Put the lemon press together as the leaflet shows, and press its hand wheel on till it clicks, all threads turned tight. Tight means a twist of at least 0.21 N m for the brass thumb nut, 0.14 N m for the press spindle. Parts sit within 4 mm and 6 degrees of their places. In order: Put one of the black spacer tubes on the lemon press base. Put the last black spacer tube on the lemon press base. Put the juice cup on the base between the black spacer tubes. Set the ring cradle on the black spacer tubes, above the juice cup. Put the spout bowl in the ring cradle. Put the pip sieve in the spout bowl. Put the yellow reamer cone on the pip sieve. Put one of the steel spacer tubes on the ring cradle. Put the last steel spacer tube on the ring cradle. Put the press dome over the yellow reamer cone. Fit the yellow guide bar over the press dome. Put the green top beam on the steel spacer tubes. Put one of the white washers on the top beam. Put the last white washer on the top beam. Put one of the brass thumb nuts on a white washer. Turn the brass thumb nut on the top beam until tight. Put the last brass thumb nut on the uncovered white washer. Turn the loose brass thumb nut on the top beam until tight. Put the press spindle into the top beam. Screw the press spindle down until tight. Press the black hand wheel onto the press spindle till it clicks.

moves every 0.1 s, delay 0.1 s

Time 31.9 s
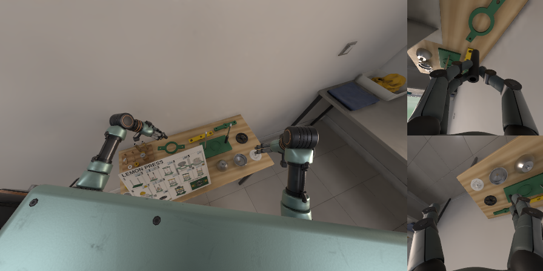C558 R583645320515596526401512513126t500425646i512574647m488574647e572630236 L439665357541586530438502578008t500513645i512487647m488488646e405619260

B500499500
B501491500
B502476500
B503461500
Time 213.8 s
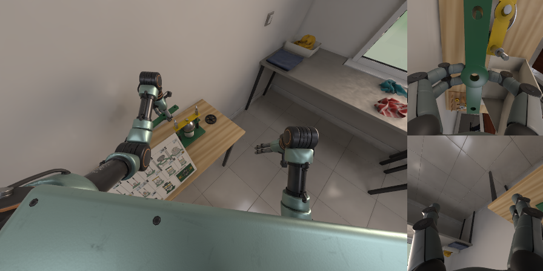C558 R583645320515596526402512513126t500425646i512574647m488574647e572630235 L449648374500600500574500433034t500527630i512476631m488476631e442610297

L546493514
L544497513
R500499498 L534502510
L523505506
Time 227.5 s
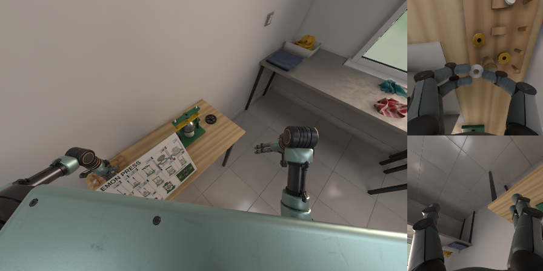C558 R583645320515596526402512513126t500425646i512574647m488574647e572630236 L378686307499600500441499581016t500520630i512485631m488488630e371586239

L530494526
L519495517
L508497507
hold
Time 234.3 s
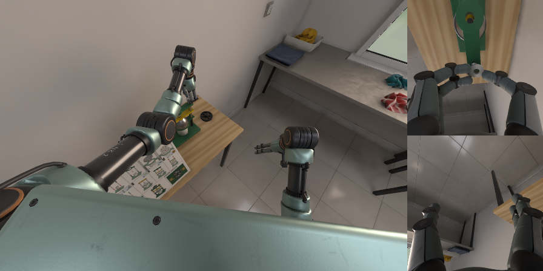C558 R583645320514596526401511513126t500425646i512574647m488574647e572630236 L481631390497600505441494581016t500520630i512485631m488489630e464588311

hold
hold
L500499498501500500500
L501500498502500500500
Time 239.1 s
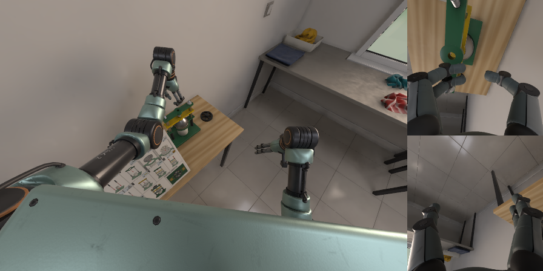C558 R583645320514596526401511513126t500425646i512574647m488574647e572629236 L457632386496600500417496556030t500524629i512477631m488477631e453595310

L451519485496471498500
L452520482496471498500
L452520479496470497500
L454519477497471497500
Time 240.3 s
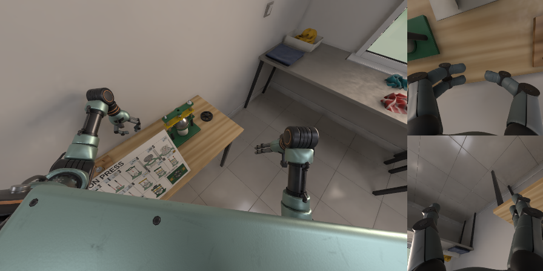C558 R583645320514596526401512513126t500425646i512574647m488574647e572630236 L401657352514599492412509453030t500524629i512477631m488477631e399608279

L479507480
L490503490
hold
hold
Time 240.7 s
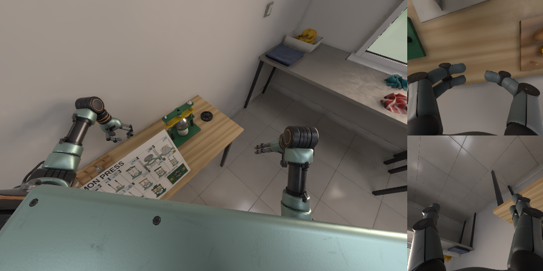C558 R583645320515596526401512513126t500425646i512574647m488574647e573630236 L394660345515599493412509453030t500524629i512477631m488477631e390604270

hold
hold
hold
B495505504
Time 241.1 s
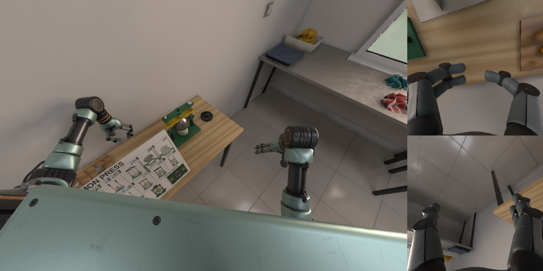C558 R583645320515596526401512513126t500425646i512574647m488574647e572630236 L394660345515599492412509453030t500524629i512477631m488477631e390604270

B485514513
L498499497 B473525522
B465532529
B461535532
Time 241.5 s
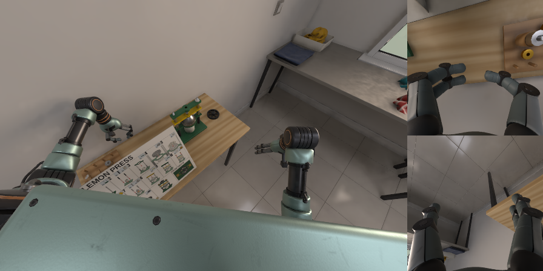C558 R582646319514596525401511513126t500425646i512574647m488574647e572629235 L392659344514599492412508453030t500524629i512477631m488477631e390604271

B465532529
B473525523
B485514514
hold
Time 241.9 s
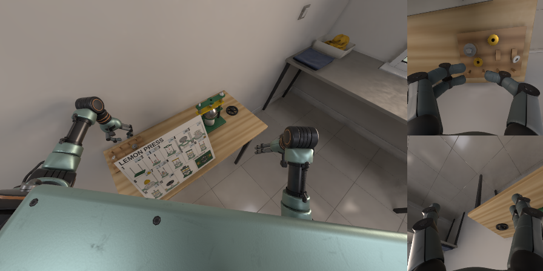C558 R585645321515595526402512513126t500425646i512574647m488574647e576630239 L395660346515599493413510453030t500524629i512477631m488477631e394604274

hold
hold
hold
hold
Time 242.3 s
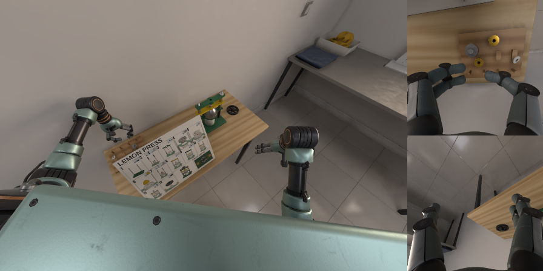C558 R583646320514596525401511513126t500425646i512574647m488574647e571629235 L393660345514599492412509453030t500524629i512477631m488477631e389604269

hold
hold
hold
hold
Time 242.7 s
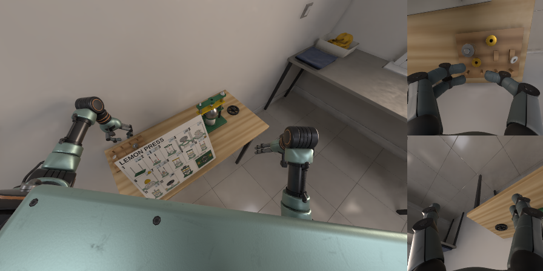C558 R584645320515595526402512513126t500425646i512574647m488574647e573630236 L394660345515599493412509453030t500524629i512477631m488477631e390604270

hold
L483506490500494499500
L466514481500488498500
L460520477500483497500
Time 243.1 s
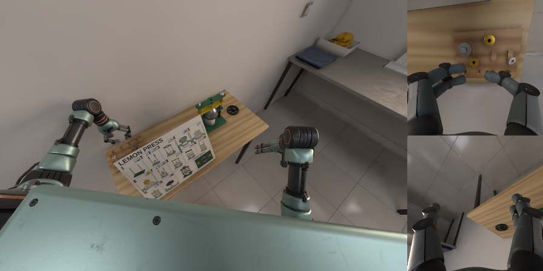C558 R583645320514596526401511513126t500425646i512574647m488574647e572629236 L388662343516599493416510447030t500524629i512477631m488477631e388603268

L461523477500480496500
L463525478500479496500
L467525480500480497500
L475524484501485498500
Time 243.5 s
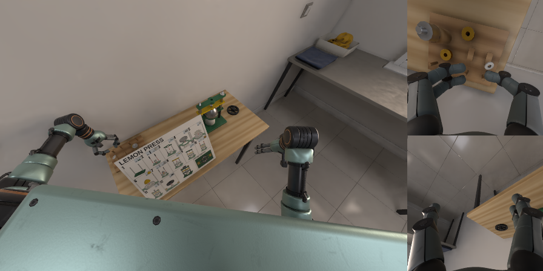C558 R583645320515596526401512513126t500425646i512574647m488574647e573630236 L372673334523597498435514425030t500524629i512477631m488477631e380597261

L484520489501490499500
L493512494
L499502498
hold
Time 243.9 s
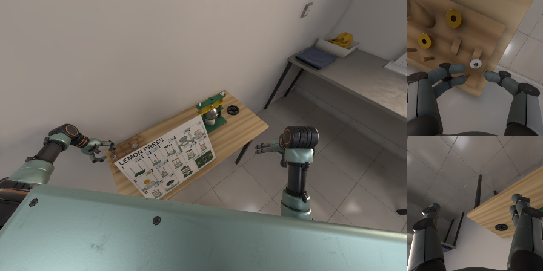C558 R584645320515596526401512513126t500425646i512574647m488574647e573630236 L366680330525597502446516418030t500524629i512477631m488477631e380597259

hold
L501499499
hold
L501501499
L504510499
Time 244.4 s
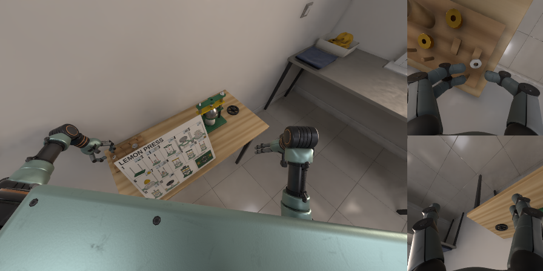C558 R583645320515596526402512513126t500425646i512574647m488574647e572630236 L366680330524597502445515418030t500524629i512477631m488477631e380597259

L507520499
L507522500
L505516500
L503508499
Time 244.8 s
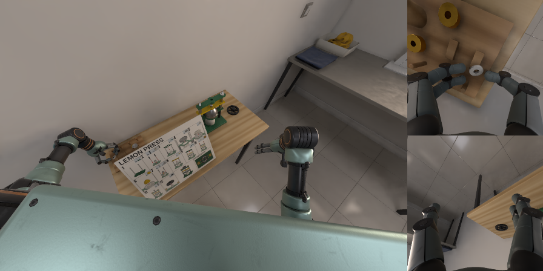C558 R583645320515596526401512513126t500425646i512574647m488574647e572630236 L368689330525597502445515418030t500524629i512477631m488477631e384602261

hold
hold
hold
hold
L501500499t500495500i500505500m500505500
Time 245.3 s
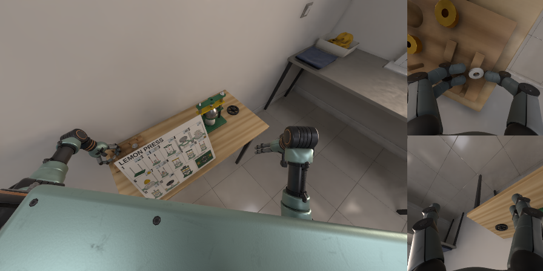C558 R583645320515595526402512513126t500425646i512574647m488574647e572630236 L369690330524597502445515418030t500524629i512477631m488477631e385603262

L501500499500499501500
L501500499i500505500m500505500
Lt500497501i500505500m500505500
Lt500498500i500505500m500505500
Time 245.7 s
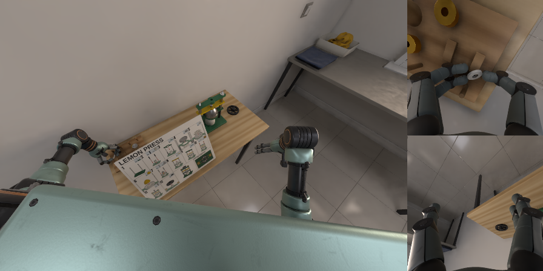C558 R583645320515596526401512513126t500425646i512574647m488574647e572630236 L369691330524597502446515417021t500520629i512481631m488481631e385603262

Lt500497500i500505500m500505500
Lt500501500i500501500m500501500
Lt500500499i500502499m500501499
Lt500499498i500502498m500501498
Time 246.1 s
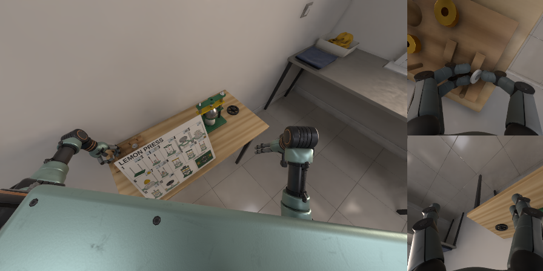C558 R583645320515596526401512513126t500425646i512574647m488574647e572630236 L369691330524597502446515417015t500518630i512485631m488486631e385603262

hold
Lt500497499i500504498m500503499
Lt500499500m500501500
L499497498i500503499
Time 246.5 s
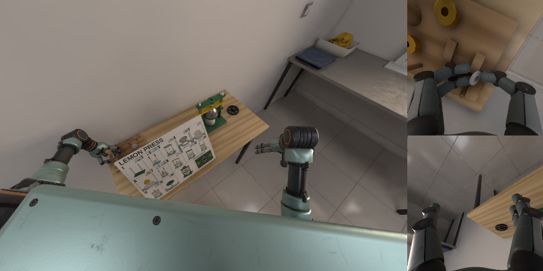C558 R583645320515596526401512513126t500425646i512574647m488574647e572630236 L369691330524597502446515417014t500517628i512485631m488487629e386603262

L498496497t500500501m500500501
L498496497i500504499
Lt500499500m500501500
Lt500498500i500503499m500502500
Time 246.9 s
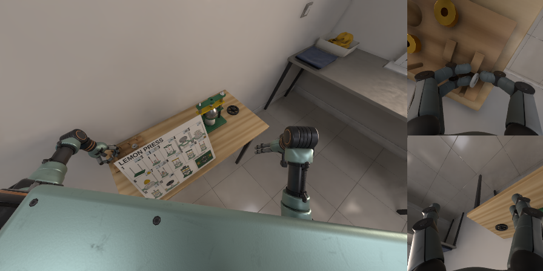C558 R583645320515596526401512513126t500425646i512574647m488574647e572630236 L368690330523597502446515417012t500516629i512487630m488488630e385602261

L501499500t500495501i500504501m500504501
Li500504501m500504501
Lt500496501i500504501m500504501
L500498499500501500500t500501500i500505500m500505500
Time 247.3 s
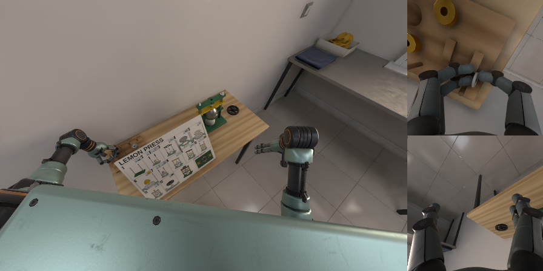C558 R583645320515596526401512513126t500425646i512574647m488574647e572630236 L368690330524597502446515417005t500512629i512491631m488491631e385602262

L499498500501505501500t500499499i500501499m500501499
L499499501502508502500t500497498i500501498m500501498
L498499501503509502500t500495498i500502498m500502498
L498498500503510502500
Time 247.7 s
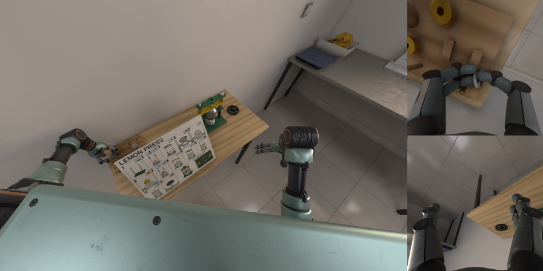C558 R583645320515596526401512513126t500425646i512574647m488574647e572630236 L367690330522597502440515421000t500511629i512494630m488494630e385603262

L498498500502509503500
L498499500502507502500
Li500501500m500503499
hold
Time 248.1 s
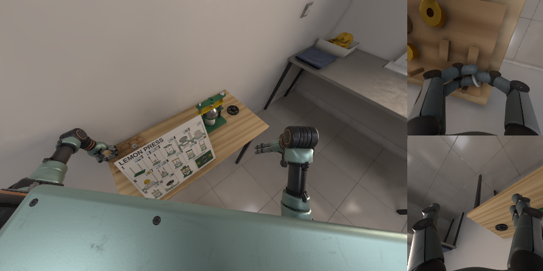C558 R583645320515595526402512513126t500425646i512574647m488574647e572630236 L366690331520598502430516430000t500509629i512496629m488494630e385602262

hold
L501490499t500497499
L502483498501501501500
L507485495504504501500
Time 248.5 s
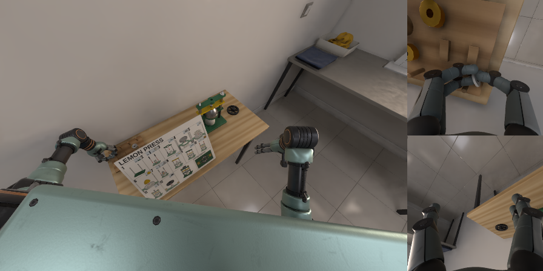C558 R583645320515596526401512513126t500425646i512574647m488574647e572630236 L366688331520598503430516431000t500509629i512497629m488494630e384602261

L514491491508507501500i500501500m500504498
L523495486512510501500
L529498483515512502500
L533500481516514502500
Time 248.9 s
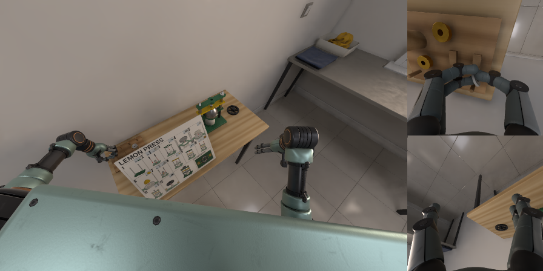C558 R583645320515596526401512513126t500425646i512574647m488574647e572630236 L371684328518598512423521440000t500509629i512497629m488494630e377595250

L532501482515514501500
L522506488511510500500
L513511493506505500500
L505512497503502500500
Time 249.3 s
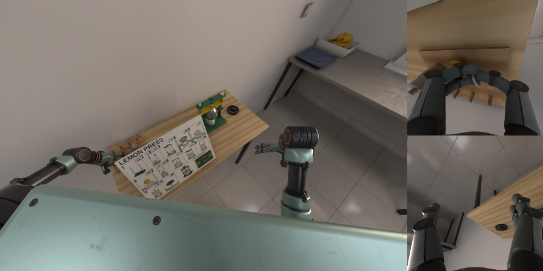C558 R583645320515596526401512513126t500425646i512574647m488574647e572630237 L384686322519594528413530461000t500509629i512497629m488494630e372586239

L501509498
L501504499
hold
L500499499
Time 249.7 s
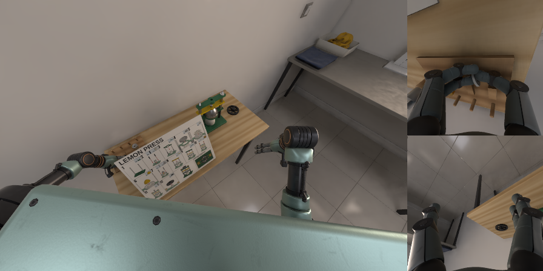C558 R583645320515596526402512513126t500425646i512574647m488574647e572630237 L385690321520593530412531463000t500509629i512497629m488494630e375591237

hold
Lt500498499
L500498498t500499500m500501500
Lt500501500i500499500m500499500
L499498497t500502500i500498500m500498500
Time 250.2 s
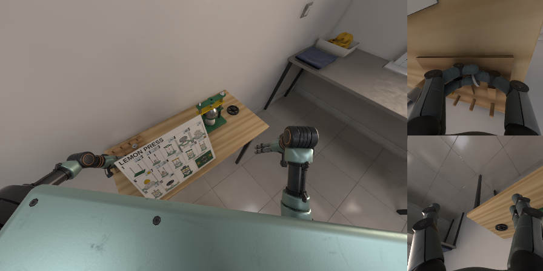C558 R583645320515596526401512513126t500425646i512574647m488574647e572630236 L385690321520593530412531463000t500509629i512497629m488494631e375591237

L498498497t500504500i500496500m500496500
L497497497t500506500i500492500m500494500
L497497496t500514502i500484501m500486500
L497497496t500513500i500482501m500485500
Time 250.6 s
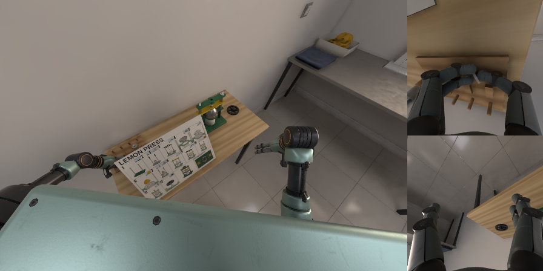C558 R583645320515596526401512513126t500425646i512574647m488574647e572630237 L384690320520593530412531463006t500514629i512492629m488489631e374589237

L498497496
L498496497
L498495497
L498494498497500502500
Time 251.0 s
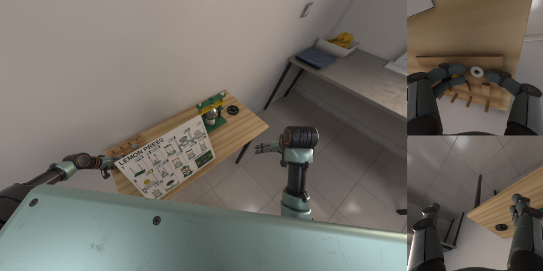C558 R583645320515596526401512513126t500425646i512574647m488574647e572630237 L382688319520593530412531463032t500525629i512476630m488476631e372587237

L499493499493501505500
L501490501489501507500
L501488502487501509500
L501488503487502509500
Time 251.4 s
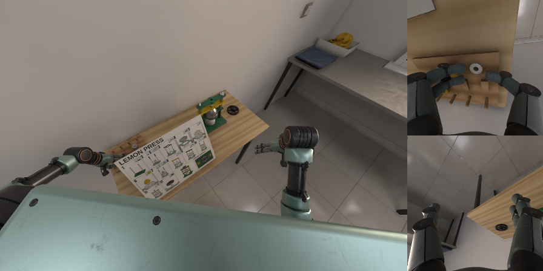C558 R583645320515596526402512513126t500425646i512574647m488574647e572630237 L382686319513598518410519461033t500526629i512476630m488475631e372586240

L501488503487501509500
L501490502490501507500
L502494501494501505500
L502497499
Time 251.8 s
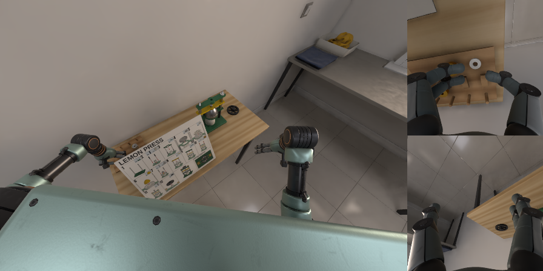C558 R583645320515596526401512513126t500425646i512574647m488574647e572630236 L381681320501600502408502461033t500526629i512476630m488475631e376593244

L501498499
hold
hold
hold
L493493491500509500500
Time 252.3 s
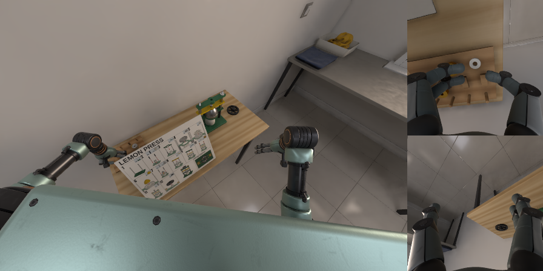C558 R583645320515596526401512513126t500425646i512574647m488574647e572630236 L382681320500600500408500462033t500526629i512476630m488475631e377595245

L485489482500519500500
L480493476500528500500
L479499473500534500500
L481505474500537500500
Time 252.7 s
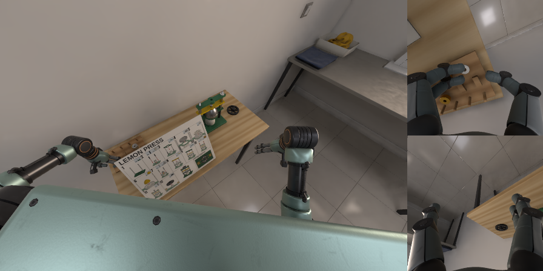C558 R583645320515595526401512513126t500425646i512574647m488574647e572630236 L375679312500600500400500494033t500526629i512476630m488475631e369581244

L484510477500537500500
L486514479500537500500
L488518479499538500500
L492523479499538500500
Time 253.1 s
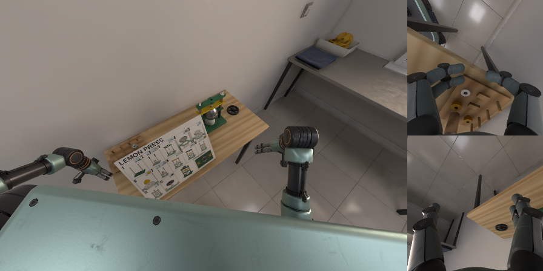C558 R583645320515596526401512513126t500425646i512574647m488574647e572630236 L367685302500600500412500548033t500526629i512476630m488475631e366571244

L495526479500537500500
L499526481500530500500
L503523485500522500500
L503513492500512500500
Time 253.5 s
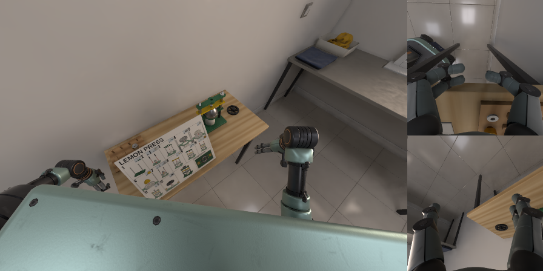C558 R584645320515596526402512513126t500425646i512574647m488574647e573630237 L366696294501600499446501584033t500526629i512476630m488475631e371583237

L502504497
L501500499501501501500
hold
L500498499
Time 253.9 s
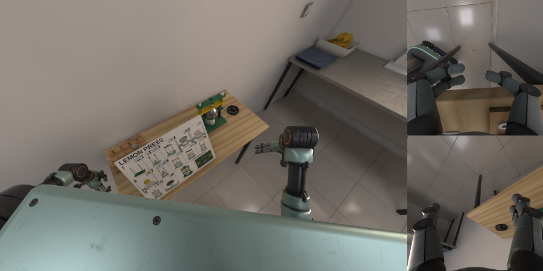C558 R583645320515596526401512513126t500425646i512574647m488574647e572630237 L366699293500600500453500588033t500526629i512476630m488475631e373587234

hold
R501495499e500495500 L501494499e500496500
R501487499e500487500 L501486499e500488500
R501478499e500481501 L501478499e499479501
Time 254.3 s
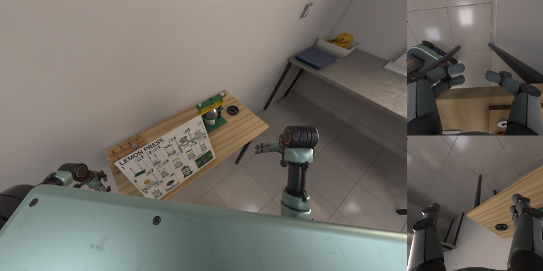C558 R583645320515596526401512513126t500425646i512574647m488574647e572630237 L366699293500600500453500588033t500526629i512476630m488475631e373588234

R501474498e501479502 L501474499e497473502
R501475498e501479502 L501474499e497474502
R501477499e500479501 L500475499e498476501
R501479499e500479500 L500478499e501480500
